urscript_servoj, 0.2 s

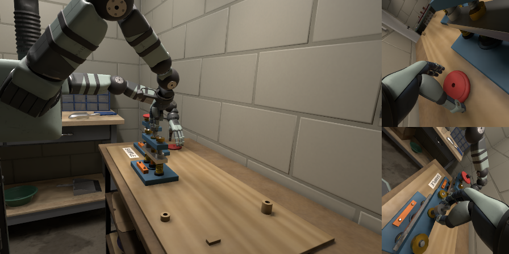R joints 148 33 27 117 5 -33 -78, 426 -102 183, -2 0 -100, 14 99 0, 19, tips 12 22 104, 20 55 105, 6 53 104, -9 36 47. L joints 96 16 37 36 7 -68 -106, 629 174 42, 0 0 -100, 0 100 0, 81, tips 13 13 102, 17 -92 103, 4 -92 104, -11 -93 101. Torso joints 737. Base. Camera 145 -887 353, 47 86 -19, 88 -47 6
servoj([2.5841, 0.5687, 0.4791, 2.0406, 0.0942, -0.5700, -1.3677]) # right
rq_move(194) # right
set_thumb([0.012, 0.022, 0.104]) # right
set_index([0.020, 0.055, 0.105]) # right
set_middle([0.006, 0.053, 0.104]) # right
set_ring([-0.009, 0.036, 0.047]) # right
servoj([1.6776, 0.2862, 0.6522, 0.6354, 0.1208, -1.1841, -1.8474]) # left
rq_move(0) # left
set_thumb([0.013, 0.013, 0.102]) # left
set_index([0.017, -0.092, 0.103]) # left
set_middle([0.004, -0.092, 0.104]) # left
set_ring([-0.011, -0.093, 0.101]) # left
set_torso([0.737])
set_base([0.000, 0.000, 0.0000])

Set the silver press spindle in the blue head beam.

servoj([2.6747, 0.5841, 0.4837, 2.2067, 0.2016, -0.2467, -0.9980]) # right
rq_move(242) # right
set_thumb([0.016, 0.040, 0.098]) # right
set_index([0.018, 0.041, 0.100]) # right
set_middle([0.005, 0.049, 0.103]) # right
set_middle([0.004, -0.093, 0.104]) # left
set_ring([-0.011, -0.092, 0.101]) # left
set_base([0.000, 0.000, 0.0006])
